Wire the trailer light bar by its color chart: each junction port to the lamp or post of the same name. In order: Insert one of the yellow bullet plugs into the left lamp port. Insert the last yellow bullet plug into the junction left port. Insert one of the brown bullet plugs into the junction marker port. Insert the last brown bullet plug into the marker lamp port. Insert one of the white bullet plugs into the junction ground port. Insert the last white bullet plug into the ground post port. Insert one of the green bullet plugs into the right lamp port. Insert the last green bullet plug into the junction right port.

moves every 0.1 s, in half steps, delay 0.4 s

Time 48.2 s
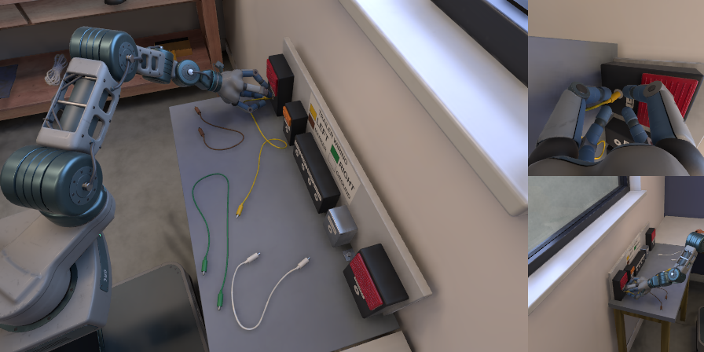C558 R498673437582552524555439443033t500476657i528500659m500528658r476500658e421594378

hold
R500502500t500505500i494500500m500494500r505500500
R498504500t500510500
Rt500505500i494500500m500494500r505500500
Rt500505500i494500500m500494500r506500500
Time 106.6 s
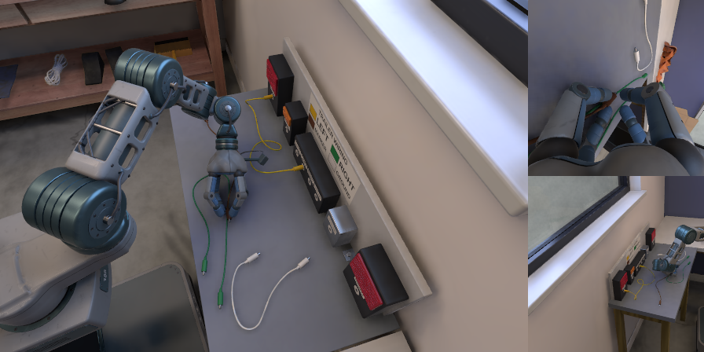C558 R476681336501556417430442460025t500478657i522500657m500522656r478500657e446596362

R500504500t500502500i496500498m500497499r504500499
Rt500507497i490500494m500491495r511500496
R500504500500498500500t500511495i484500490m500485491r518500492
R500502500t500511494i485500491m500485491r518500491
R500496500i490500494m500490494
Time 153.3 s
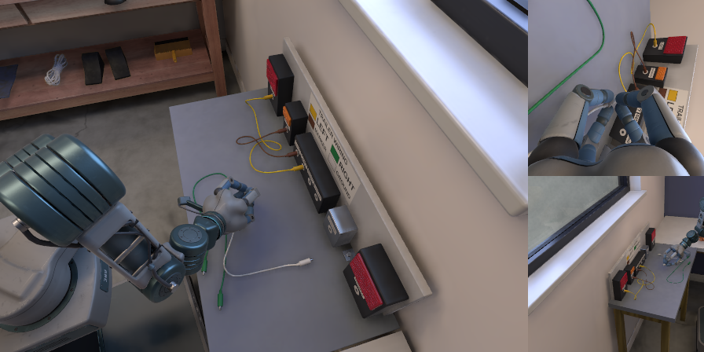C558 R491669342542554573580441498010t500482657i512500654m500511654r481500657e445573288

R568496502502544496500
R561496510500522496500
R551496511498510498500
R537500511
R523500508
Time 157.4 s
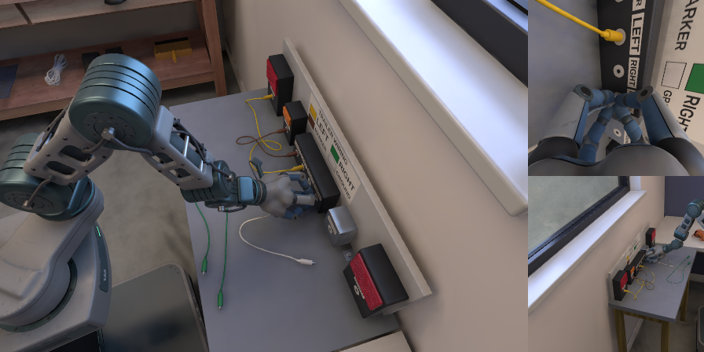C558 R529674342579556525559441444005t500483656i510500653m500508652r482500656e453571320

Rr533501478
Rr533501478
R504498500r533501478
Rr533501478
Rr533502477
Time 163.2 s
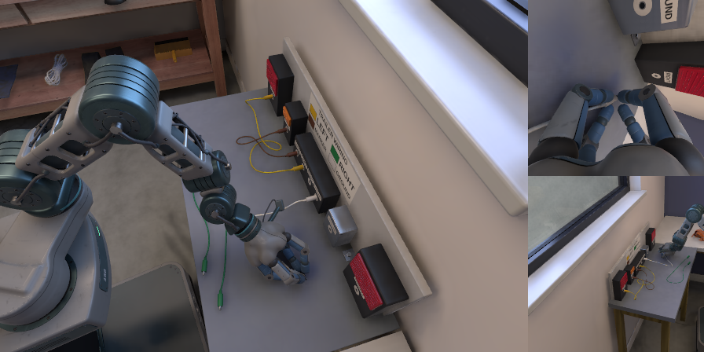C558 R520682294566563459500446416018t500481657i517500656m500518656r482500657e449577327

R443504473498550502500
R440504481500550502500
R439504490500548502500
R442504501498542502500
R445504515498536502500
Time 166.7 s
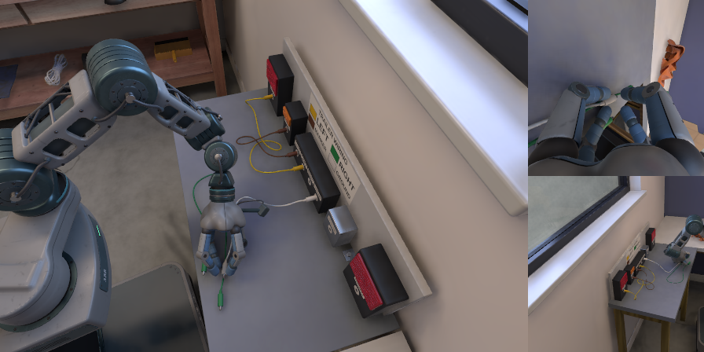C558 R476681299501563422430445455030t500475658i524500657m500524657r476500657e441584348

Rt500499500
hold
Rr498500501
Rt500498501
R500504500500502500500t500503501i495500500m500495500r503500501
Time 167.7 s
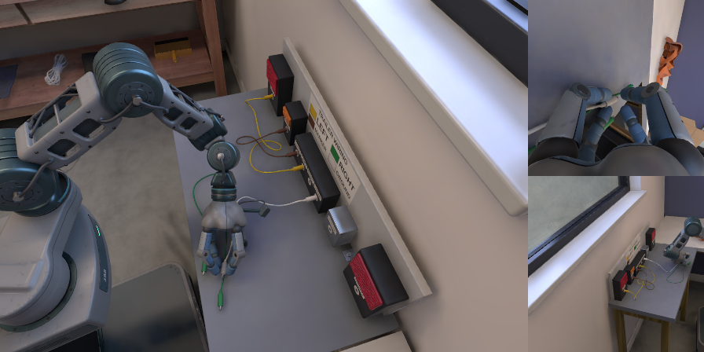C558 R477681299499561420429444458025t500479657i522500657m500522657r479500657e442587350

R500504500t500511495i485500492m500485492r517500492
Rt500512494i485500491m500485491r519500490
R500498498
R500494500t500509495i494500496m500494496r515500492
R506482501498494500500t500505498i499500500m500499500r509500496
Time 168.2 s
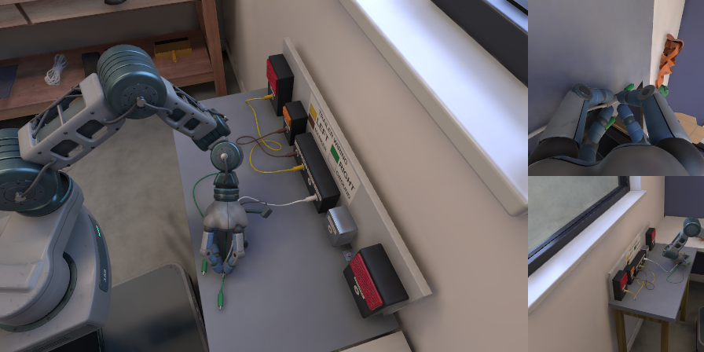C558 R477682299497561420427444460014t500481657i514500655m500514655r481500657e443588350

R514466505498482500500t500504499i502500501m500502501r507500497
R527454510498464500500e460462500
R541450512496444500500t500505498e443452495
R554454517496426498500t500506497i498500499m500498499r508500496e439448488
R562464518496416496500t500507496i496500498m500496498r510500495
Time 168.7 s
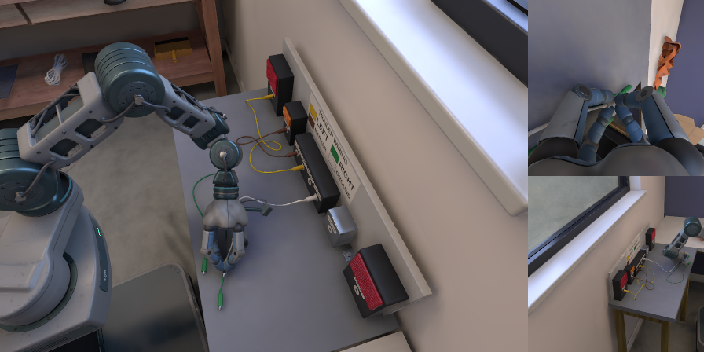C558 R478679299499560420429443458011t500481657i511500653m500511653r482500657e443587350

R566478518496410496500t500508496i494500497m500494497r512500494
R566492518496408496500t500509496i493500496m500493496r514500493
R564500518497412494500t500510495i492500495m500492495r516500492
R558502517499420494500t500512494i490500494m500490494r518500490
R551502513500428496500i491500495m500491495r518500491
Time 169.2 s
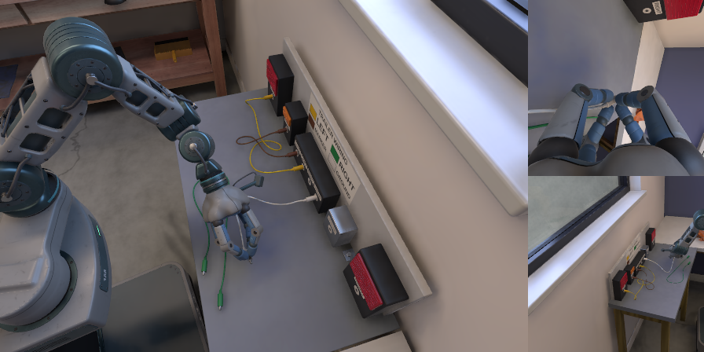C558 R493668304547557433465442426011t500481656i511500654m500511654r482500657e430574347

R539500508500446496500t500511495
R528498503502464496500
R518502504502472498500e558484416
R518504504502476500500e548494407
R518502504502476500500e539508398
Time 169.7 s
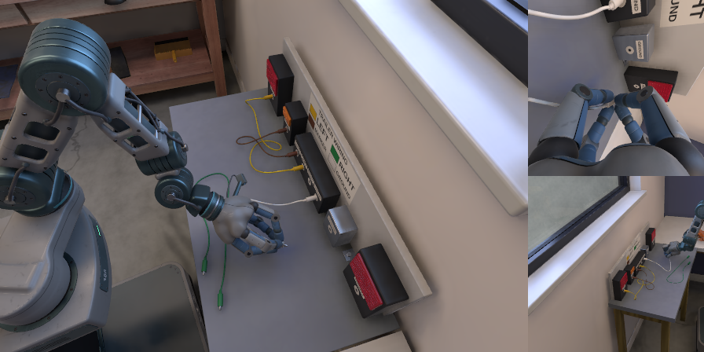C558 R509668309582554480521440423009t500482656i510500653m500510653r482500656e435565330

R523494506502474496500
R531494507504474496500
R543490510504466496500
R550496515504458496500
R556500515502468498500e512522473
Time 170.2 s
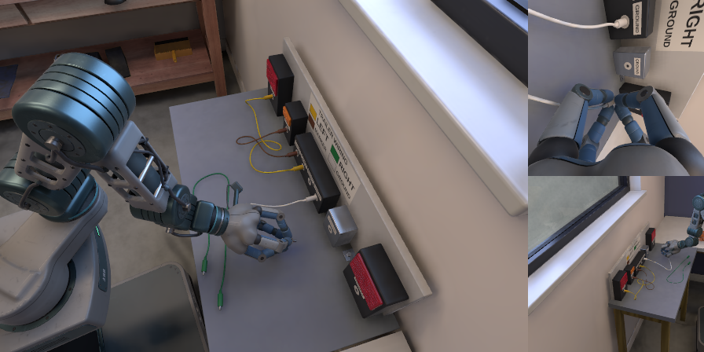C558 R513668311585553500538439430010t500482656i510500653m500510653r483500657e448563309

R555500513502484498500
R544500516
R533500509
R518500502t500509496i494500497m500494497r514499493
Rt500506498i499500500m500499500r509499496
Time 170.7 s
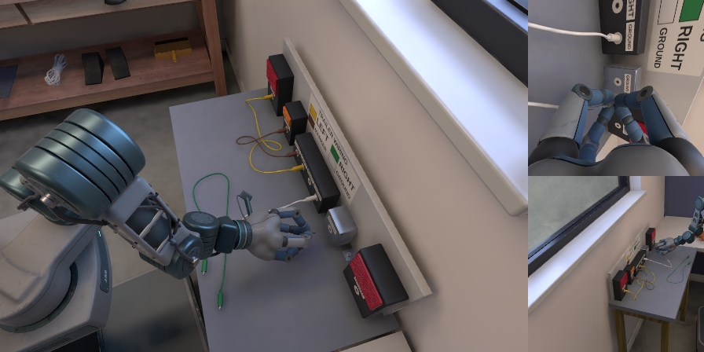C558 R526667314583550523553439442010t500482656i510500653m500510653r483500657e450569294

Rt500504499i501500501m500501501r506499497
Rt500505498r507499497
Rr507499497
Rr507499496
Rr508499496
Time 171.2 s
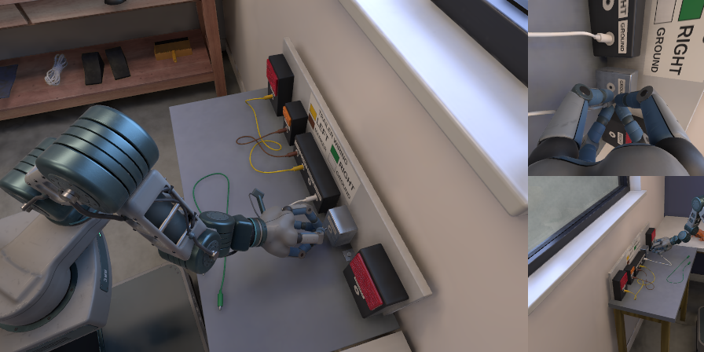C558 R531667316583550524554439442011t500481657i511500654m500511654r482500657e454570296

hold
R500502502500498502500
R502510504497498506500r508499496
R507518507495496513500r508499496
R509524509496496516500r508499496
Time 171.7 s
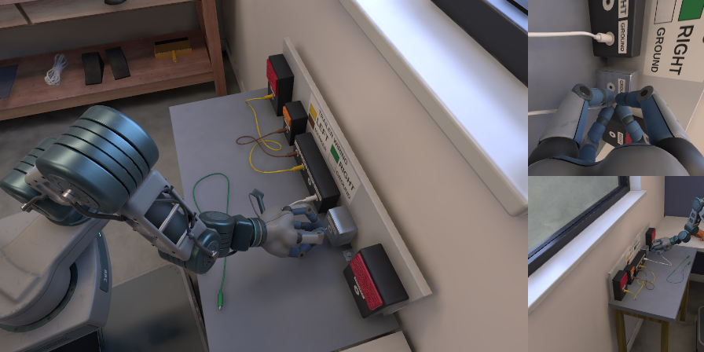C558 R531667316583550524554439442012t500481657i512500654m500512654r481500657e454570296

R513524507496496516500r507499497
R515518507495496513500i498500499m500498499r508499497
R513510507i499500499m500499499r507499497
R510504503498500504500r508499496
R510500503r508499496
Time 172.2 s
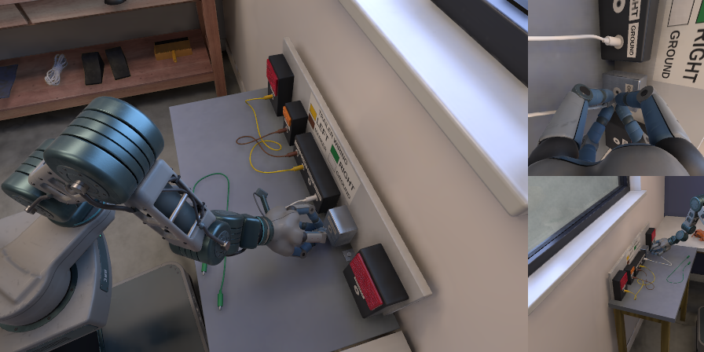C558 R532671318578557525560442445012t500481657i512500654m500512654r482500657e456569299

R508500501r508499497
R506500501r507499497
R506500501r509499496
Rt500507497i497500498m500497498r511499495
R506500501t500508496i495500497m500495497r513499494
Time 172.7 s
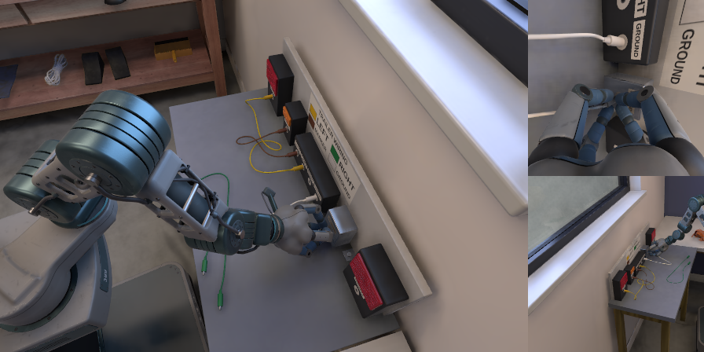C558 R536674319574563525565445447012t500481657i512500654m500512654r481500657e458569301

Rt500509495i493500496m500493496r515499492
Rt500511495i492500496m500492496r516499492
Rt500511495i491500495m500490495r518499491
Rt500513494i488500493m500488493r520499489
Rt500520489i479500486m500479486r530499481
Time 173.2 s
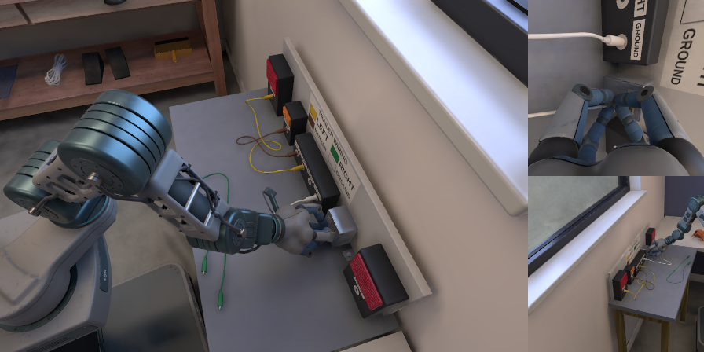C558 R536674319574563525565445447011t500481657i511500653m500511653r482500657e458570302

R502498502t500521488i478500484m500478484r531499479
R504498502r531499479
Rr531499479
R508498503r531499479
R513498505r531499479
R513498505r531499479
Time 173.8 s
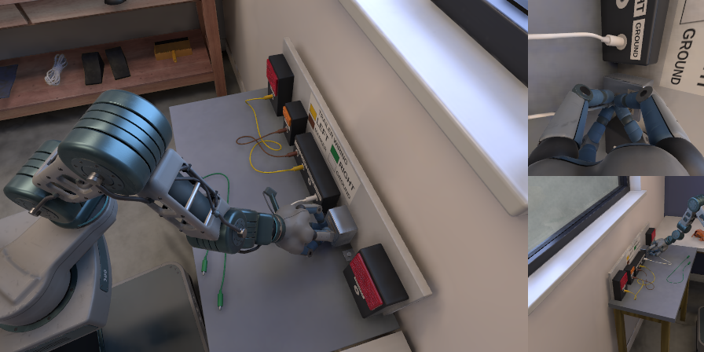C558 R536674319574563525565445447007t500482656i509500652m500509652r483500656e458570302

R514498505r531499479
Rr531499479
R508500503r531499480
R508500503r531499480
R506498503r531499480
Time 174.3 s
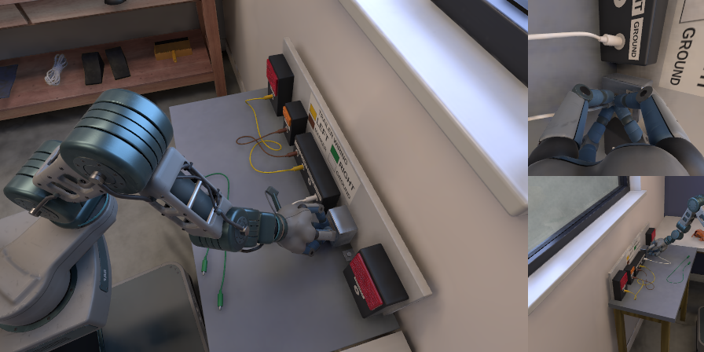C558 R538674319574563525565445447007t500483656i509500652m500509652r483500656e458570302

Rr531499480
Rr531498480
Rr531498480
Rr531498480
R506500501t500516491i483500488m500483488r526499484
R502500502t500506497i493500496m500493496r510499495
R498500500t500499500i501500500m500501500r499500500
R498500500t500497500i503500500m500503500r497500500
R498498500t500497500i503500500m500503500r497500500
R492490499
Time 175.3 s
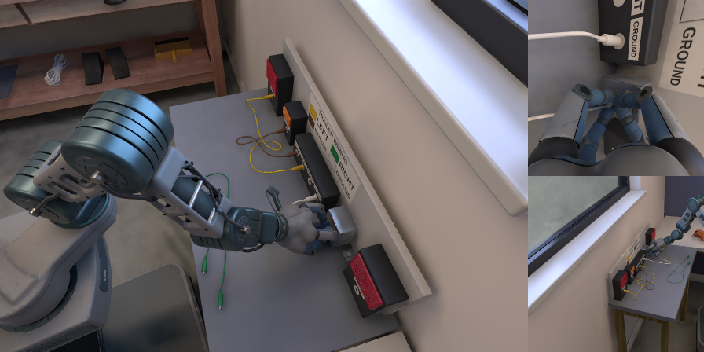C558 R538674319574563525565445447008t500482656i509500652m500509652r483500656e459570302

R484478496
R471464493500504500500
R461456492500510500500i504500501m500504501r499500500
R443462493500526500500t500499501i507500503m500507503r498500501
R427474497500544500500t500498501i508500504m500508504
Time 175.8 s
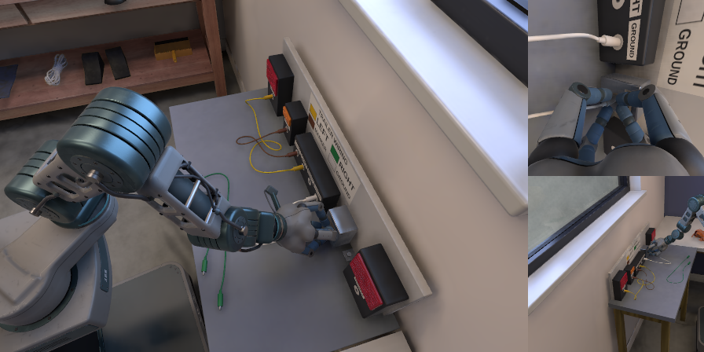C558 R537672319574562525565445447016t500478656i513500653m500513653r478500657e458569302

R416488500500560502500i507500503m500507503r498500501e399476602
R412496500498570502500i505500502m500505502e395502620
R408496501498578500500t500499500e403524622
R400492499498586498500i502500501m500502501r499500500e422534616
R396494500496592498500e442538606
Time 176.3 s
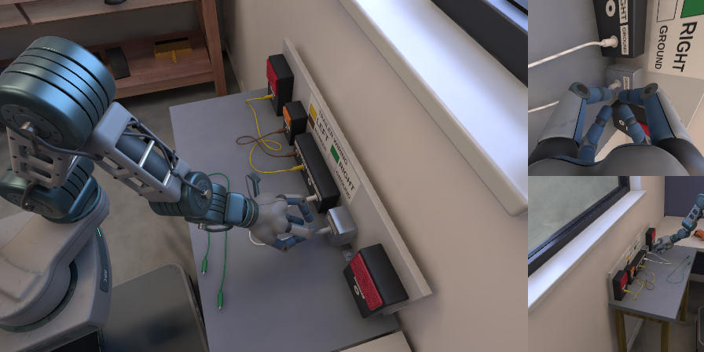C558 R522664317577563507551446433024t500477657i520500656m500520656r477500657e442559310

R394494500496594498500i501500500m500501500
R392504502496596498500
R394520502498594500500
R400534499498588500500
R409542494498578502500
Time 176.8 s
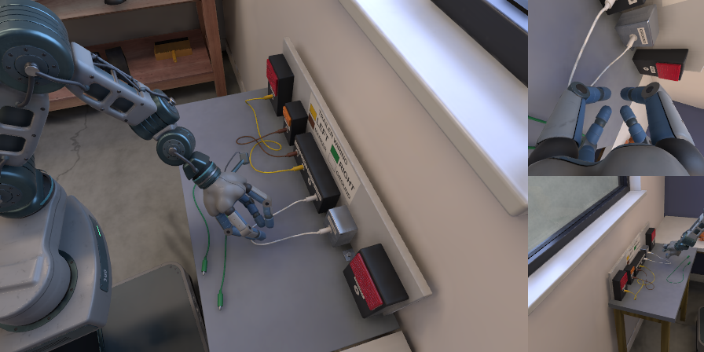C558 R495663315561564453493446416029t500476657i524500657m500524658r476500658e420563339

R427544491498560502500
R451540487500538500500
R471528487500520500500
R485518487
R493510493
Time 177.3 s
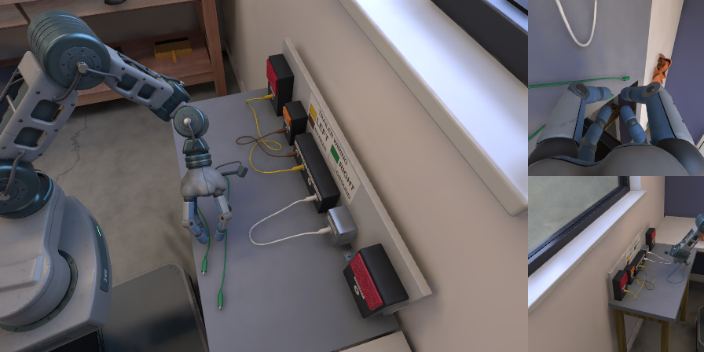C558 R467670314511563423437445446030t500476657i524500657m500524657r476500658e422575354

hold
R500500498
hold
hold
hold
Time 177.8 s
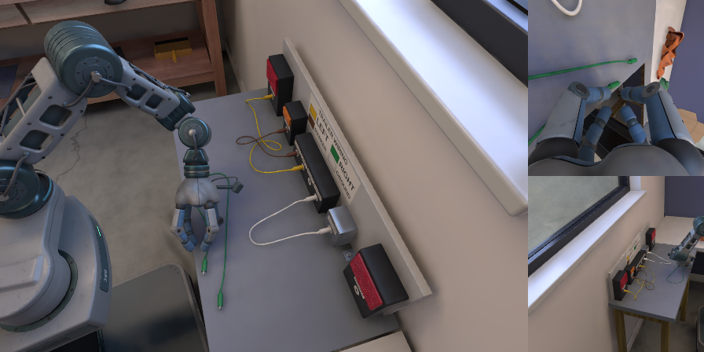C558 R461676311501563422430445454030t500476657i524500657m500524657r476500658e425580355

R508504475
R514510453
R513516447
R508520459
R504520476
R501520490
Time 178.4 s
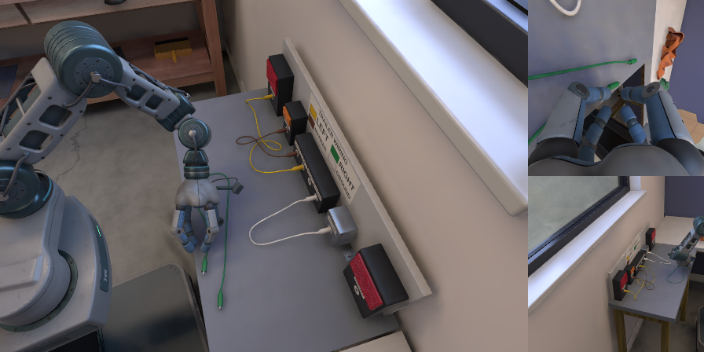C558 R462676309501563422430445454030t500476657i524500657m500524657r476500658e426580354

R502512498
hold
Rt500499501
Rr498500501
Rt500503501i496500500m500495500r503500501
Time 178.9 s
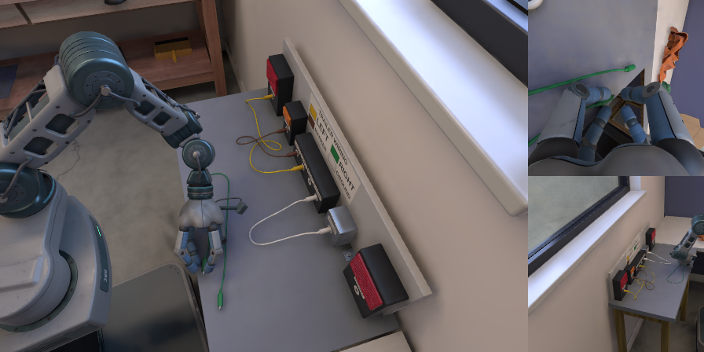C558 R464681300501563422430445455030t500476657i524500657m500524657r476500657e431582350

R500504502t500504500
R500504504t500504500i496500500m500495500r504500500
Rt500501500i499500500m500499500r501500500
R500502502t500501499i497500498m500497498r503500498
Rt500501499i498500499
R500504502
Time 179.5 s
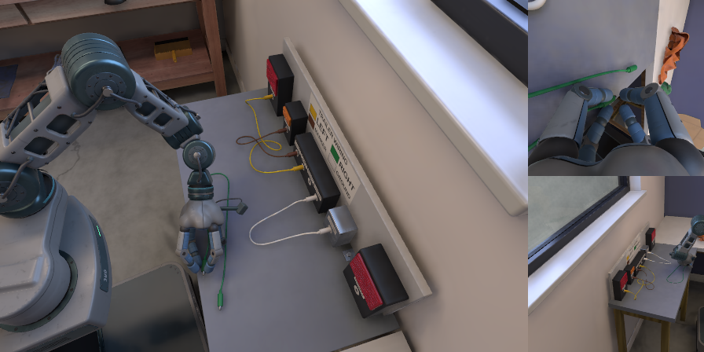C558 R464682300501563422430445454023t500480657i522500657m500521657r479500657e431582350

Rr502500499
hold
R508502501
R516502501
R524502498
R522502498500502500500
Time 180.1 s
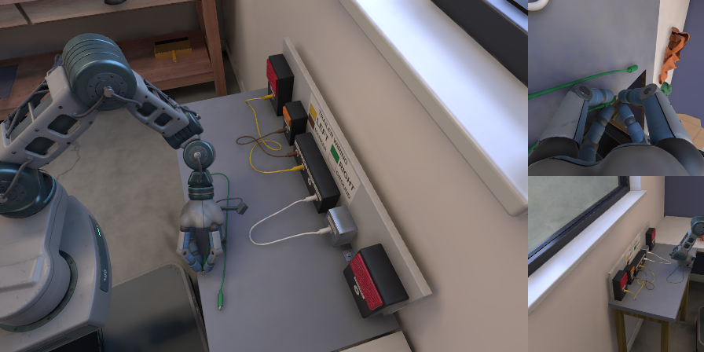C558 R464682300501563422430445455017t500481656i518500656m500517656r481500656e432583350

R516496499
R510488499
R510486497
R518490496
R530496495
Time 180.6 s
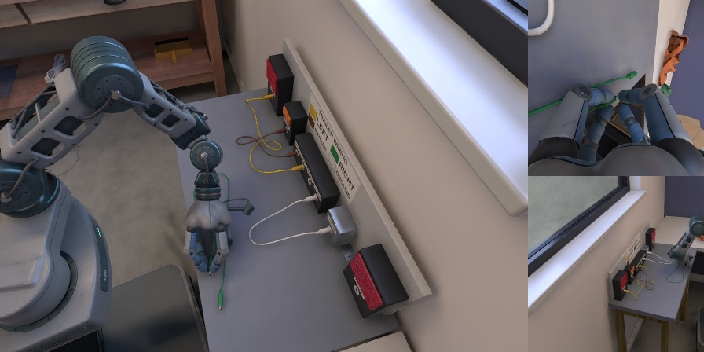C558 R468682300500563422430445455017t500481657i518500656m500517656r481500656e434584350

R536500497
R528502497
R516504499
R506506499
R502506500
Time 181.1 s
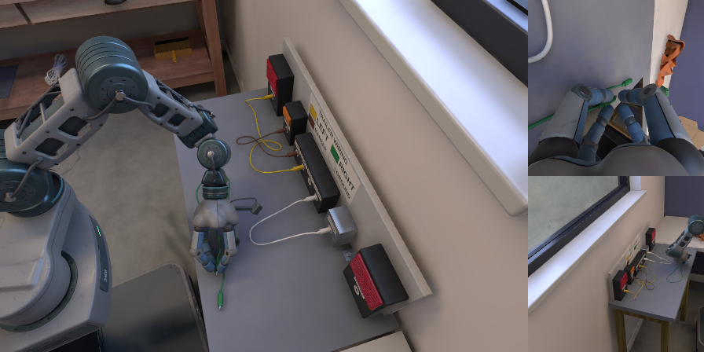C558 R473680299500563422430445455018t500480657i518500656m500517656r481500656e437583349

hold
hold
hold
Rr501500500
Rt500499500i501500500m500501500r499500500
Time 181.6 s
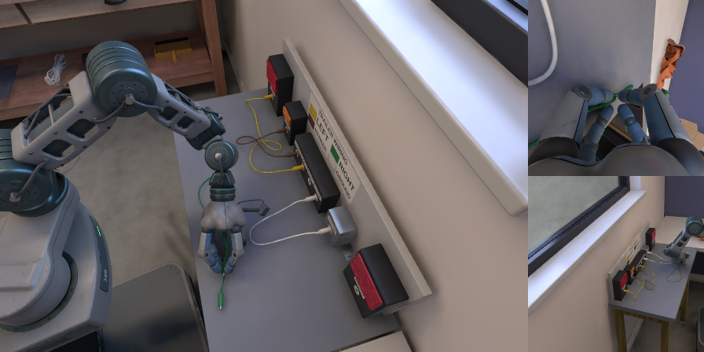C558 R476681299500563422430445455018t500481657i518500656m500517656r481500656e440585349

Rt500497500i503500500m500503500r497500500
Rt500497500
hold
Rr499500500
R500500502496500500500t500499500i501500500m500502500r499500500
R500502504492500501500i502500500m500503501r498500500
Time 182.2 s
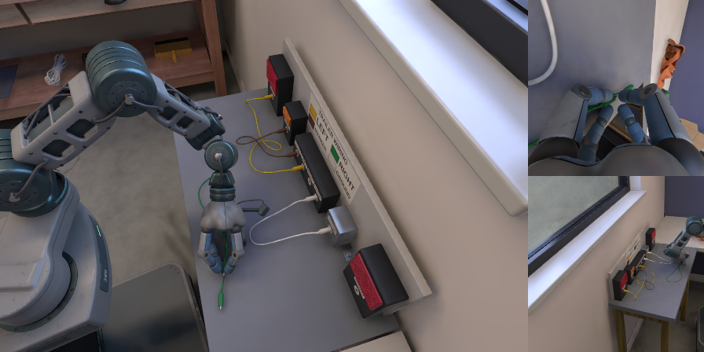C558 R476681299500563422430445455020t500479657i519500656m500518656r480500657e440585349

R501504506488500499500i503500501m500503502r498500501
R500506504488500499500t500499501m500503502
Rm500502501
Rt500498501
Rr498500501
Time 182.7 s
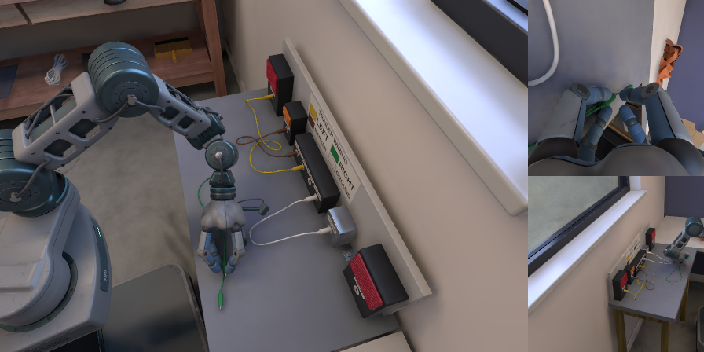C558 R477681300500561420430444457026t500477657i522500656m500521656r477500657e441587350

hold
Rt500502501i497500500m500497500r502500501
R500504500500494502500t500504500i496500500m500495500r504500500
R500504500500486502500t500505500i496500500r504500500
R498504500500484500500t500499500i496500500m500495500r499500500
R498504498500488500500i496500500m500495500
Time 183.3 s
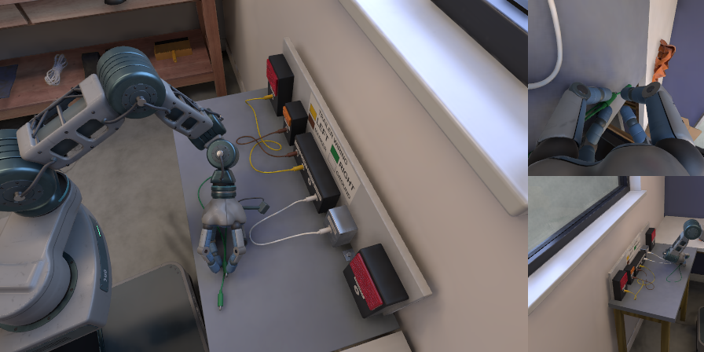C558 R477681300501556417429442460028t500477657i524500657m500524657r477500657e441590353

R500504498500492500500i496500500
R500504500t500505498i496500498m500495497r506500498
Rt500510496i490500494m500489493r513500494
Rt500514494i484500490m500484490r520500490
R500498498
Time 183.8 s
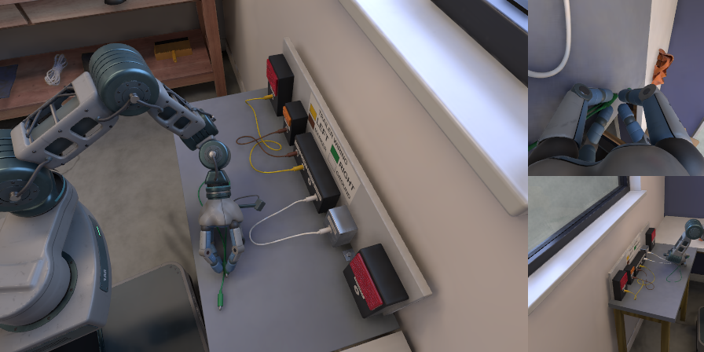C558 R477682300509556418434441453018t500480657i518500657m500517657r479500657e439589353

R502490498500498500500t500510495i492500495m500492495r516500492
R510476495500490500500t500506497i498500499m500498499r510500496e485486491
R521462490500480500500t500504499i501500501m500501501r507500498
R538452480498462500500t500505498m500501501r507500497
R560448470498442500500t500505498
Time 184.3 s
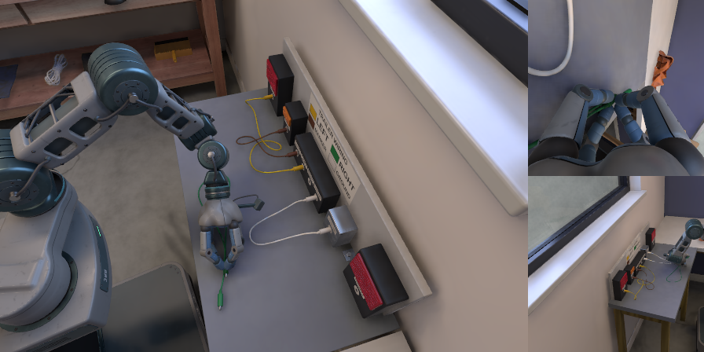C558 R477681300510556418435441452008t500482657i511500653m500509653r482500656e438589353

R573456465498428498500t500506497i498500499m500499499r509500496
R581468460498422498500t500507497i496500498m500497498r511500495
R583486460498420498500t500509496i494500497m500495497r513500494
R581498460500420498500t500510495i492500495m500493496r515500492
R565500466500432496500t500511494i490500494m500491495r517500491
